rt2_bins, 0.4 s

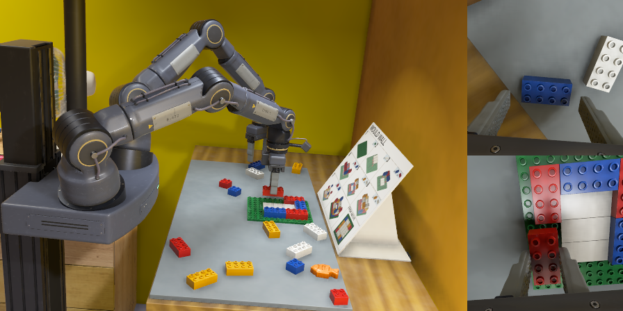R 508 216 65, 0 -1 -100, 7 -100 1, 31. L 446 531 61, 0 0 -100, -56 -83 0, 80. Base. Camera 475 -1299 666, -6 95 -32, 99 9 7

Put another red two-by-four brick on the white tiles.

0 130 125 121 128 128 128 214 128 128 128 128 128 128 71 128 128 128
